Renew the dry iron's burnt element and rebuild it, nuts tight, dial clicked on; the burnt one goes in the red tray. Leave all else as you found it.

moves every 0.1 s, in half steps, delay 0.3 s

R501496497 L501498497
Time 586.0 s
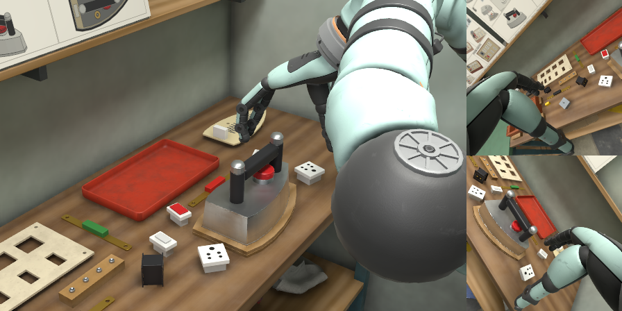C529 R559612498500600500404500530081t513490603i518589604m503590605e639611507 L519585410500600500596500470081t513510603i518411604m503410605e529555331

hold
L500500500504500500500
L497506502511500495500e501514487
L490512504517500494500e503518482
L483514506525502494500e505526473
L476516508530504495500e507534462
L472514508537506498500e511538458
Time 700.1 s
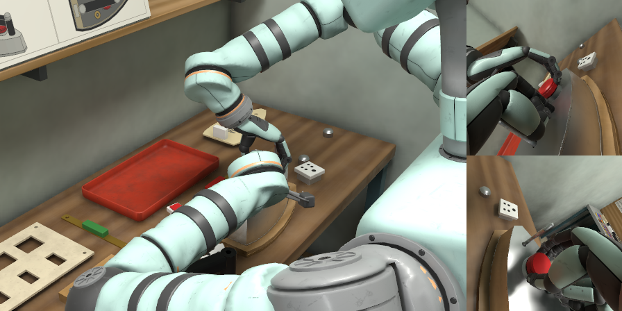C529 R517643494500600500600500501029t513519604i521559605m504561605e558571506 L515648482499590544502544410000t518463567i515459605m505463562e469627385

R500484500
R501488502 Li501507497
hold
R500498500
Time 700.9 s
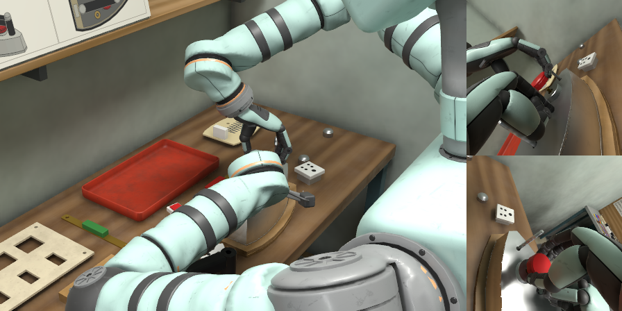C529 R517639494500600500600500501029t513519604i520559605m503561605e559568505 L515648482499590544502544410000t518463567i514459605m505463562e469627385

R502498499t504541479
L502514499
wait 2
R500478500500498500500t502536484i498481494m501481492 L502496499i501507498
R501456502t501532488i498484496m502483494 L500478493e490478504
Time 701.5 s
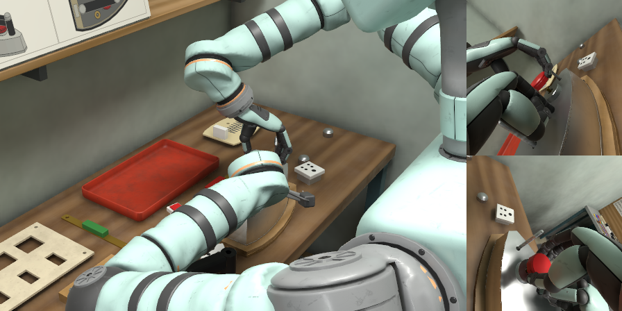C529 R518639493500600500600500501029t513519604i520559605m503561605e559568506 L515648482499590544502544410000t518463567i514460605m505463562e469627385

R503430505500496500500t500528490i498485496m502485495 L502460470
R502410511500490500500t501526491i498487496m501486495 L503450444i499498501
R504414526500480500500t502525492i498488497 L498446421502502499500i499496502
R504434545502470499500t503524493m499486495 L488446406504502500500i499495502
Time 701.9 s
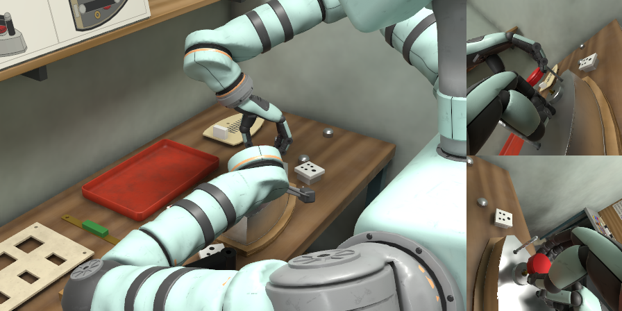C529 R517631495500600500600500503029t511519604i521559605m506562605e561562504 L515644480499590543502543410000t518464568i515465603m505463562e467624384

R504476566502460499500t504523493i498489497 L465456404512504500500i500498501e452486405
R505514579500452500500t504523494m499487496 L443466406519508500500i500499501
R504550578502452499500t504522494i498490498m499488496 L429476410523510499500
R505578568503458501500t504522494 L422482414526512500500
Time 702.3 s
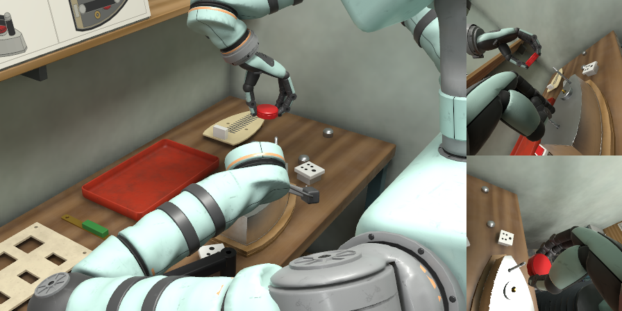C529 R518618505500600500597501525030t510518604i521559605m506561605e565552501 L511633462500588548500548412000t518463567i514460605m505463562e459621370

R505596549501468502500 L418486415528512499500
R504604533501478502500i498490497 L416486416529512498500
R503608519503486501500 L417486417529512498500
R502606511501492502500t503521494 L417488420528512496500
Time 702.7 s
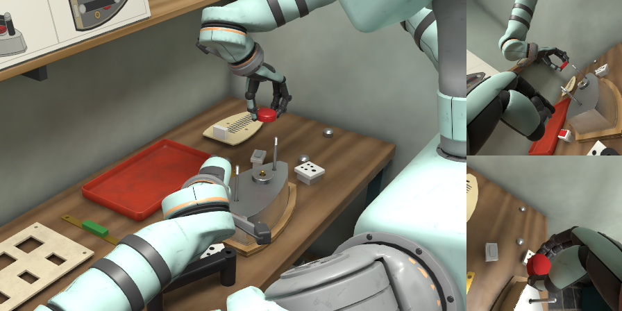C529 R519633519500600499585500553030t511518604i520560605m505561605e567559505 L495628444505577563494563423000t518463567i515461604m505463562e454619335

R503590505 L418490422528512496500
R504570502501498502500 L425490429526512496500
R502548499 L443492444521510496500
R503532498 L461494461515506498500
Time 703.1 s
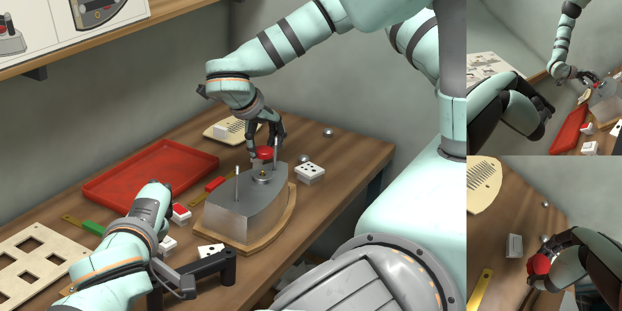C529 R519657523500600500581500559030t512518604i520560605m505561605e563572509 L475625425514561578489580440000t518463567i515461604m505463562e462612306

R502516499 L480496480509502499500
hold
hold
hold
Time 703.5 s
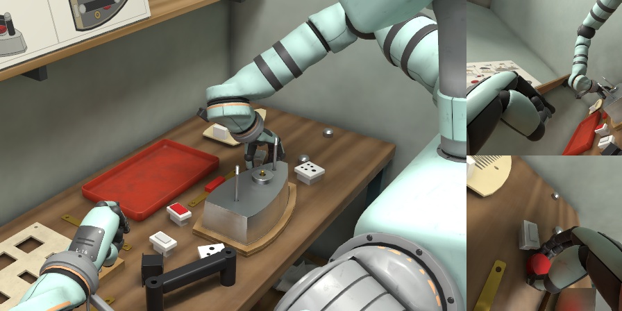C529 R519663523500600500581500559030t513518604i520560605m505561605e561577509 L467624418518553583488585448000t518463567i515461604m505463562e466610299

hold
hold
L503498501
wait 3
Rt501511498i499495499m500494499
Rt501500500i500499500m500499500
Rt500499500i500501500m500501500
Rt500499500i500502500m500502500
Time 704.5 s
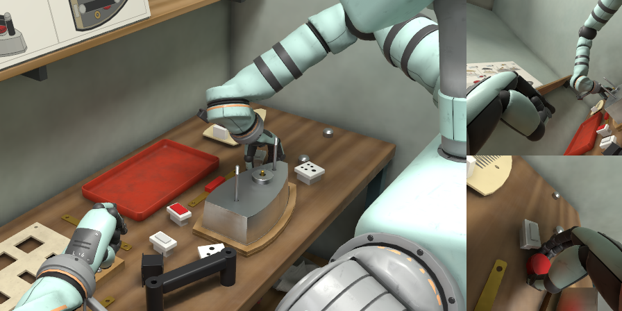C529 R519663523500600500581500559030t513518604i520560605m505561605e561577509 L467624418518553583488585449000t518463567i515461604m505463562e466610300

Rt500499500i500503500m500503500
Rt500498500i500503500m500504500 L503496501
Rt500491500i500510500m500510500
Rt500490500i500511500m500511500 L503498501
